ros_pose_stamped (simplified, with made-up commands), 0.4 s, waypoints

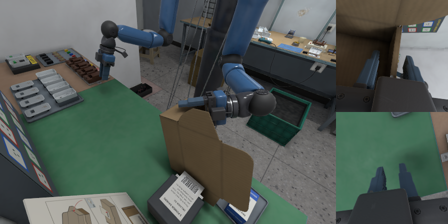R 502 -225 121, 34 0 -94, -1 -100 0, 26. L 439 295 228, 75 -62 -22, 0 -34 94, 45. Base. Camera 708 524 542, -49 -55 -67, -78 62 6
right_pose: {position: {x: 0.5021, y: -0.2253, z: 0.1212}, orientation: {x: 0.985, y: -0.005, z: 0.172, w: 0.000}}
right_gripper: {position: 0.0263}
left_pose: {position: {x: 0.4390, y: 0.2950, z: 0.2282}, orientation: {x: 0.745, y: 0.239, z: 0.337, w: 0.524}}
left_gripper: {position: 0.0448}
base: {forward: 0.0000, left: 0.0000, turn_left: 0.000}

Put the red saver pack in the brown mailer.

right_pose: {position: {x: 0.5022, y: -0.2252, z: 0.1212}, orientation: {x: 0.985, y: -0.005, z: 0.172, w: 0.000}}
left_pose: {position: {x: 0.4409, y: 0.2912, z: 0.2264}, orientation: {x: 0.747, y: 0.237, z: 0.338, w: 0.521}}
left_gripper: {position: 0.0088}
